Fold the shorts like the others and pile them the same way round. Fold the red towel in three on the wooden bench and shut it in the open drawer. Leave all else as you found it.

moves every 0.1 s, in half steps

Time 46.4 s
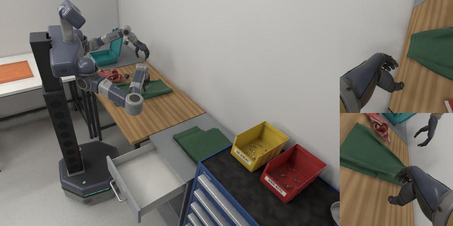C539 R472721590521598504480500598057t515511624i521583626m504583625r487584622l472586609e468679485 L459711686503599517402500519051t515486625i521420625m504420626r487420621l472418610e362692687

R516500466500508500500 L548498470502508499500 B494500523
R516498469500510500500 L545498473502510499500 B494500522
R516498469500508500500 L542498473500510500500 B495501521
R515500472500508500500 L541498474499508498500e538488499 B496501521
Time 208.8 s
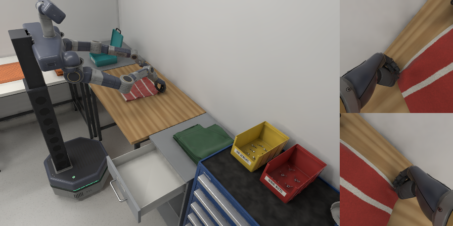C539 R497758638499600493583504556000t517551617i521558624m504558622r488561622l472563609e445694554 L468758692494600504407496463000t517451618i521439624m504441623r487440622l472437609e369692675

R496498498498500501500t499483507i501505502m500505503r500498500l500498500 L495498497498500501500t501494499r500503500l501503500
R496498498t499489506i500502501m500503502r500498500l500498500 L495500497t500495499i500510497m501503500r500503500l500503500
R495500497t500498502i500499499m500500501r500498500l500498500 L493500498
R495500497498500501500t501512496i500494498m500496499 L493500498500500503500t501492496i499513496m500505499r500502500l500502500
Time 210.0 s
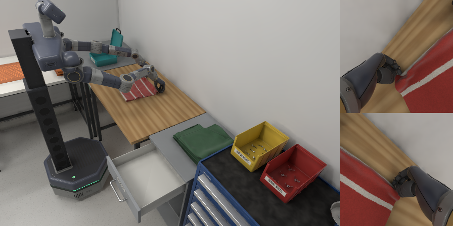C539 R496758637494599490583510555000t516555618i524555624m504554623r488555622l472557609e445693556 L467758692489599501408490462000t515437612i522453621m504450621r487447622l472445610e370691674

Rt500489506i498500501m500500502r500497500l500497500 Lt503490494i496508496m501505498l500502500
Rt499488507i496500502m500499502r500495500l500495500 Lt505491495i498510496
Rm500498502r500495500l500495500 Li497508496r500501500
Rt500494504i498496500m500496500r500495500l501495500 L497498500t504491494i497509496m500505498r500501500l501501500
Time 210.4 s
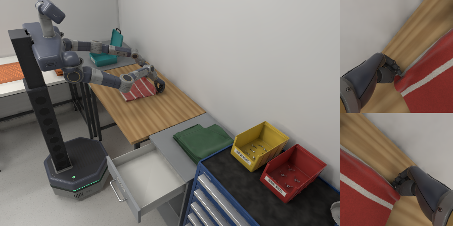C539 R496758638494599490583510555000t514551621i522555626m504553626r487550622l472551609e445693556 L466758692489599501408490462000t515436613i523454621m504450622r487448622l472446609e370691674

Rt501495503i499494499m500495500 Lt504490494i496510495r500502500l501501500
Ri499493499m500494499 Li496507497
Rt501496502i499493499 Lm501505499l500501500
Rt502499501m501497498 Li496506497
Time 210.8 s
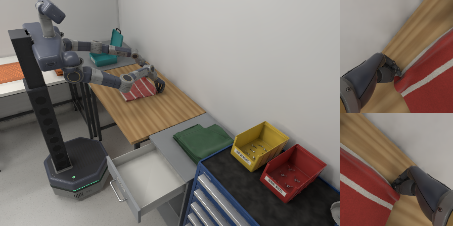C539 R496758638494599490583510555000t513550623i522553626m503550627r487547622l473549609e445693556 L466758692489599501408490462000t515434612i522455621m504451622r487450622l473448610e370691674

Rt503514494i498487495m501492496 Li498509495m501505498l500501500
Rt506530484i497477490m502487493 Lt505491494i499511494r500501500
Rt507537477i497474487m502486492
R497488497t507529484i497479490m502489494r500501500l499501500e504486502 L496486498t506497499i500507497m501504498r500499500l500499500
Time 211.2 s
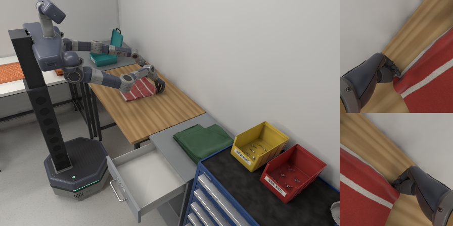C539 R496758637494599490583510555000t512552622i521550625m502549626r487547622l473549609e445693556 L466758692489599501408490462000t513434612i520455621m504451623r487451622l473448610e370691674

R499472498t504511495i498489496m503494497l500501500e506482501 L496470498t503512507i500497502m500498501r500495500l500496500
R498462501t503487502i499505500m502505500r500507500l499510501 L496462498t501526511i501490504m500493502r500492500l500494500e502478509
R497464500t502487503i500504501m502503500r500502500l500505500 L496464498t502529512i501489504m500493502
R497470500t502483503i500509501m501507499r500508500l500507500 L496472498t502530512i501486504m500490502r500495500l500494500
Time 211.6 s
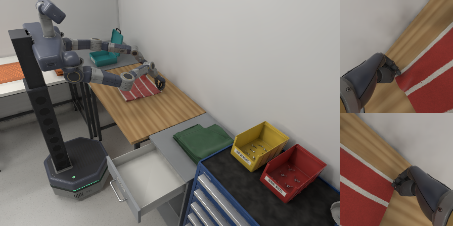C539 R496751637495599490583510555000t513551621i522553626m503551626r487551622l472556610e446690555 L466751692489599501408490462000t513436613i521452623m503449623r487443622l473443609e369687677

R497480500t502489503i499501500m500503500r500503500l501501499 L496480498t502528512i501485504m500490503r500498500l500497500
R496488498502500499500t501480503i501509500m500510501r500508499l500506500 L496486498500500497500t501532512i501479504m500484503r500495500l500494500
R495492497503500495500t500493501i500500499m500502500r500502500l500501500 L495492497502502496500t502528512i500488503m501491503r500499500l500499500
R493494495503500495500t500490500i500508499m501509499r500509500l500508500 L491496495503502495500t501534512i501484503m501488502r500493500l500493500
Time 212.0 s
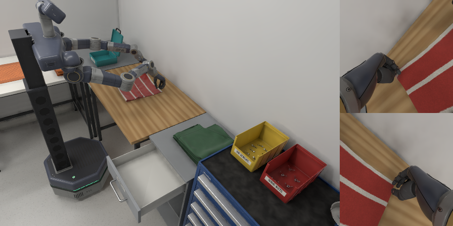C539 R496749637497600492583507555008t515535624i522559626m503558626r487558621l472560609e447689553 L466749692491600502407492463000t513437613i521451622m503443624r487440622l473438610e368687678

R491494495503500495500t500498500i499501499m501502499r500503500l500503500 L489496493502500493500t502530511i500489503m501497501r500500499l500500499
R488496492503500495500t500491500i499509500m500510500r500510500l500510500 L489496493502500493500t501534511i501482503m500489501r500492500l500492500
R487498490503500495500t500497500i500503500m500502500r500503500l500503500 L488496492502500493500t501530512i501487504m500496502r500502500l500501500
R487498490503500495500t500491500i500509500m500509500r500509500l500509500 L487498490503500495500t500537512i501480505m500488502r500493500l500493500
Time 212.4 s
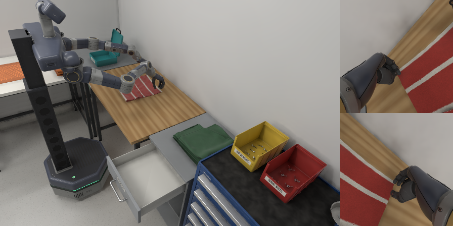C539 R494748636500600494583503555022t515529624i521565625m504566625r487566621l472568609e448690549 L464748691496600504407497463000t513439612i521453620m503442623r487435622l472433609e363688682

R487498490503500495500 L485498492502500496500t499538513i502478505m500488502r500493500l500493500
R489498493 L489498493500500497500t500537511i502479504m501489501l500493500
R495498497502498499500 Lt502518503i500488501m501494500
Lt502506500
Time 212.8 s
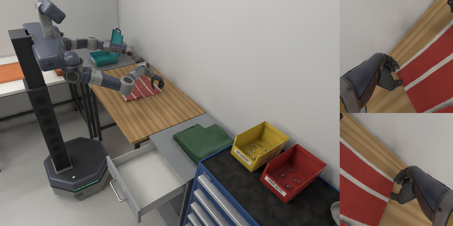C539 R492748635503600496583500556034t515523624i521571625m504572625r487572621l472573609e448691546 L463748690498600505407500463034t514478625i523429625m504430625r487428622l472426609e360689684

R499500498500500500500
Rt500501500i500499500m500498500r500499500l500499500 Lt501498499i499502500m500501500r500502500l500501500
R500500503t501504500m500499500 L500500500500500497500t501498500
R502504509502500499500t500501500 L501504502502498496500
R503508510502500496500t501503500i500499500 L503510503
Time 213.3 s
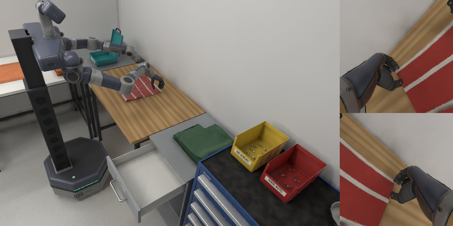C539 R493748636503600496583500556031t515525624i521570625m504570625r487571621l472573609e447691547 L463748690499600505407501463032t515477624i521430625m504430625r487429622l472427609e360689683

R503512510502500496500t500499500 L503514503500498497500
R502518509503500497500m500499500 L501516502502498496500
R501520507503500497500 L501518502
R499520506 L501520502502498499500
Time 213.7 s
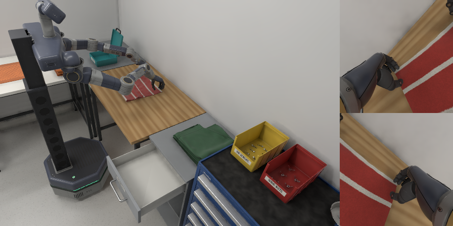C539 R494752638505600498583497556030t515524624i521569625m504570625r487571621l472573609e446693549 L464752691501600506408503461032t515476624i521430625m504430625r487430622l472427609e361691682

R501520504 L500520500
R500518503e496504511 L499518498
R499516498e498500507 L497516500
R499510498 L497512500
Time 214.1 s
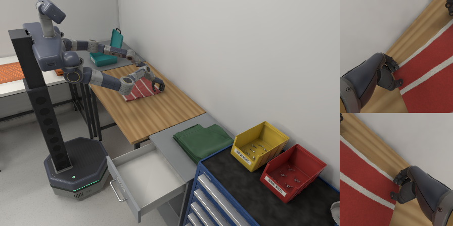C539 R494756639506600498583497556030t515524624i521569625m504570625r487571621l472573609e446694550 L464756691501600506408503460032t515476624i521430625m504430625r487430622l472427609e361693681

R499508498 L499508498
hold
Rt500501500i500499500m500499500r500498500l500498500 Lt500498500i500501500m500502500r500501500l500502500
R499504498t500504500i500498500r500494500l500494500 Lt500494499i500502500m500501500r500505500l500505500
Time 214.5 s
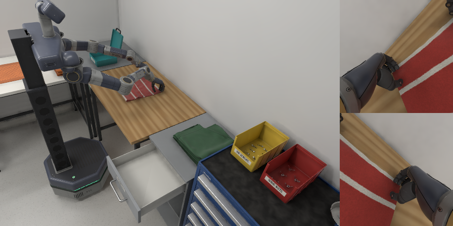C539 R494757639506600498583496556030t515524624i521569625m504570625r487571621l472573609e446695551 L464757691501600507408504460031t515476624i521430625m504430625r487430622l472427609e362693681

R499504498500500497500t501510498i500495499m500498499 L497502500500498497500t501487497i499506499m500502499l500505500
Rt502518496i500491498m500496499 Lt502479494i499510498m500505499r500504500l500504500
Rt502520494i500490498m500494499r500498500l501498500 L496502498500500500500t502481494i499510497m500506499r500503500l500503500
R497502497t502517494i500491498m500494499r500498500l500498500 Lt501485495i500509498m500506499l500503500
